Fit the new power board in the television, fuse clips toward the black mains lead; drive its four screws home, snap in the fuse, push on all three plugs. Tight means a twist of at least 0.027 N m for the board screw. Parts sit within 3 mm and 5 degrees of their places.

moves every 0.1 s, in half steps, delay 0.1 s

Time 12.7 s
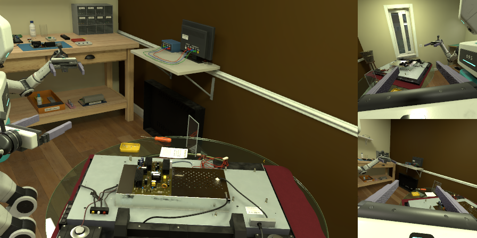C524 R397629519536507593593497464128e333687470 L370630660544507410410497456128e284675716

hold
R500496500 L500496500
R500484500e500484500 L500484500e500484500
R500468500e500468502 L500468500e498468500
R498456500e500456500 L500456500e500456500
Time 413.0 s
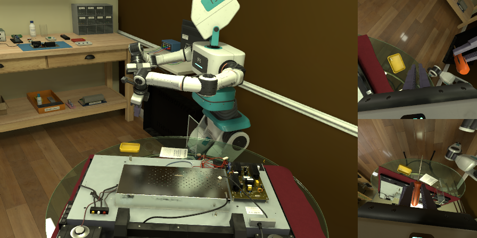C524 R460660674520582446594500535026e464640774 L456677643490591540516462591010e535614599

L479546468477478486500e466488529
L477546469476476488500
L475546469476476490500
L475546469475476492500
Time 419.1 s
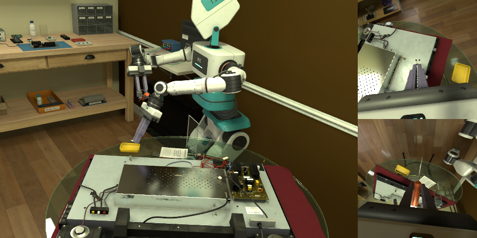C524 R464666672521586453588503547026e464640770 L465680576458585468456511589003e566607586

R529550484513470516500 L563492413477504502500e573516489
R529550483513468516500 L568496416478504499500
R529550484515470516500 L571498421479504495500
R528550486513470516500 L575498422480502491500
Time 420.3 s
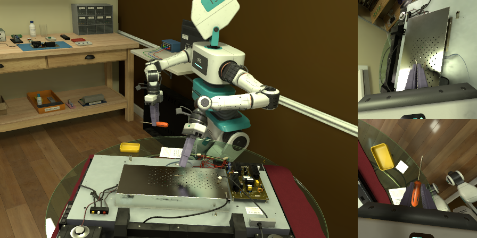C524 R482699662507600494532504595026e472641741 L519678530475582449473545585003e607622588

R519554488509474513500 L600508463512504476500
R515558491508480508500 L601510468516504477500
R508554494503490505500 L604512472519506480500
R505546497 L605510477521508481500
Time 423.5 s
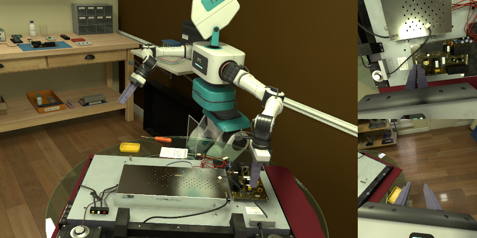C524 R429666668442573463461514591044e461621767 L583688519500600500499500600003e610623590

R443450529504490532500
R450454529503492530500
R461466523502494523500
R473476516502496517500
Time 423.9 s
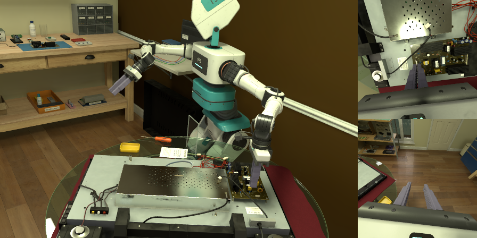C524 R418656674430560461453502588044e461618775 L583687519500600500499500600003e610623590

R486488507
hold
R500500500
hold
hold
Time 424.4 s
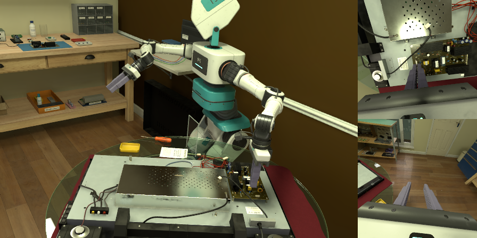C524 R416655675428558461452500588044e461617776 L583688519500600500499500600003e610623590

hold
hold
hold
hold
hold
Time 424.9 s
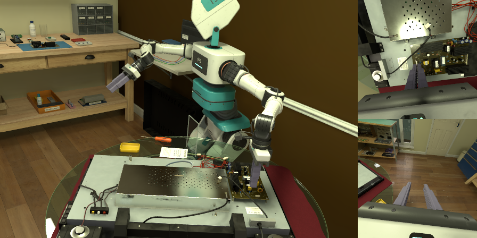C524 R416655675428558461452500588044e461617776 L583688519500600500499500600003e610623590

hold
L500516498
L500532498
L500534498
L500530498
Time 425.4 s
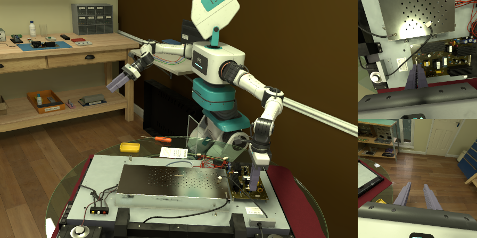C524 R416655675428558461452500588044e461617776 L583693519501600500499500600003e609623590

L499522498
L500516500
L500508500
L500502500500502502510
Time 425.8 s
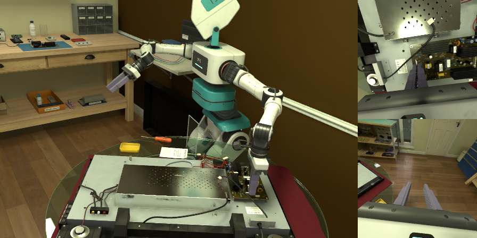C524 R416655675428558461452500588044e461617776 L583696519500600500499500600003e609623589

L500500500500502500506
L500500500500500500500
hold
hold
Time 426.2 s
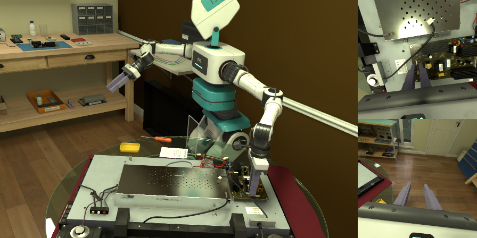C524 R416655675428558461452500588044e461617776 L583696519500600500500500600013e609623590

hold
hold
hold
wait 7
L498488500501500502500
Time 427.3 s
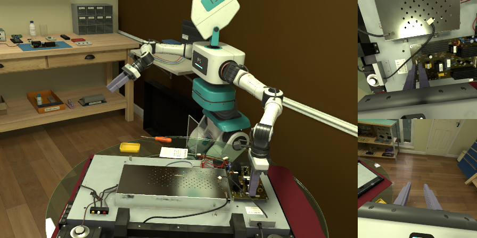C524 R416655675428558461452500588044e461617776 L583696519500600500500500600009e609623590

L498478500500500506503
L492480500500500516503
L487490501500500527503e520518509
L486494499500500531503e519522513
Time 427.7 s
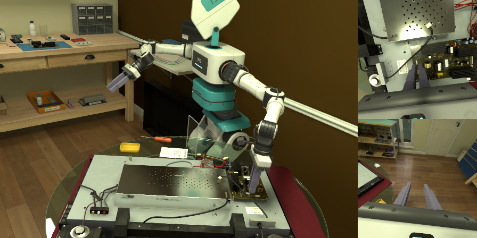C524 R416655675428558461452500588044e461617776 L582692519488599500500500600012e612625591

L485496500500500533488
L484496500500500533500
L484496500500500533500
L485500500500500533500
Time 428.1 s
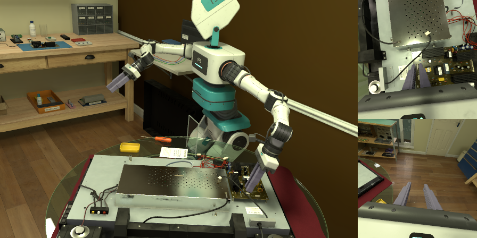C524 R416655675428558461452501588044e461617776 L578692519463593500500500600010e615629593

L488502499499500531500
L492508498500500518500
L498514501500500506500
L498512500
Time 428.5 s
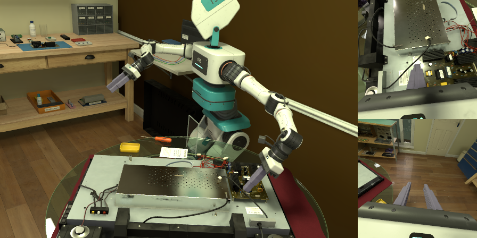C524 R416655675428558461452500588044e461617776 L576693519450587500500500600000e616631594

L500510500
L500510500
L500510500
L502508500
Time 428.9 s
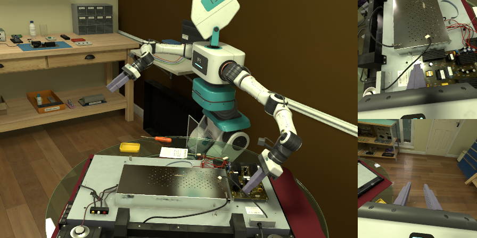C524 R416655675428558461452501588044e461617776 L576695519450586500500500600000e616631594

hold
L502506500
hold
hold
